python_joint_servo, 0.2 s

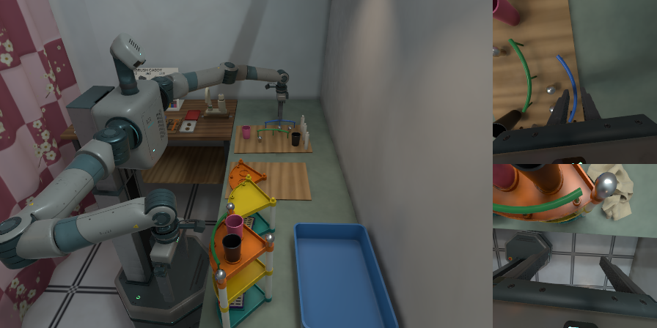R joints 83 96 -72 117 95 -99 21, 383 -579 256, 0 0 -100, 0 -100 0, 128. L joints 83 59 -101 37 102 -77 164, 608 748 80, 0 -1 -100, -12 99 -1, 28. Torso joints 753. Base. Camera 668 -1091 1031, -12 80 -59, 99 14 -2
right.servo_j([1.441, 1.671, -1.257, 2.034, 1.664, -1.730, 0.373])
right.gripper.move(0.128)
left.servo_j([1.447, 1.032, -1.768, 0.648, 1.783, -1.339, 2.860])
left.gripper.move(0.028)
torso.move(0.753)
base.move(0.000, 0.000, 0.000)

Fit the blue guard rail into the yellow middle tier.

left.servo_j([1.424, 1.021, -1.763, 0.629, 1.790, -1.324, 2.850])
